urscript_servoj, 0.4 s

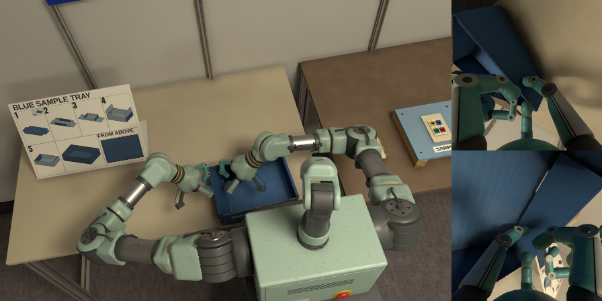R joints 66 12 -86 100 89 -59 5, 408 173 42, -6 67 -74, -6 74 67, 11, tips 0 -2 148, 16 9 108, -17 9 108. L joints 43 65 -53 117 117 -78 -24, 400 227 56, 3 -57 -82, -5 82 -57, 9, tips 0 0 147, 16 -9 108, -17 -9 108. Torso joints 393. Base. Camera -305 171 1335, 55 -1 -84, -15 -99 -8
servoj([1.1474, 0.2074, -1.5068, 1.7390, 1.5564, -1.0337, 0.0911]) # right
rq_move(236) # right
set_thumb([0.000, -0.002, 0.148]) # right
set_index([0.016, 0.009, 0.108]) # right
set_middle([-0.017, 0.009, 0.108]) # right
servoj([0.7585, 1.1414, -0.9328, 2.0458, 2.0462, -1.3604, -0.4173]) # left
rq_move(238) # left
set_thumb([0.000, 0.000, 0.147]) # left
set_index([0.016, -0.009, 0.108]) # left
set_middle([-0.017, -0.009, 0.108]) # left
set_torso([0.393])
set_base([0.000, 0.000, 0.0000])

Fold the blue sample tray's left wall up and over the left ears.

servoj([1.0950, 0.1309, -1.5028, 1.6854, 1.4462, -0.9814, 0.1423]) # right
rq_move(234) # right
set_thumb([0.000, -0.003, 0.149]) # right
set_middle([-0.017, 0.010, 0.108]) # right
servoj([0.7663, 1.1107, -0.9436, 2.0438, 2.0299, -1.3666, -0.3979]) # left
set_thumb([0.000, 0.000, 0.146]) # left
set_index([0.016, -0.010, 0.109]) # left
set_middle([-0.017, -0.010, 0.109]) # left
set_base([0.000, 0.000, -0.0002])
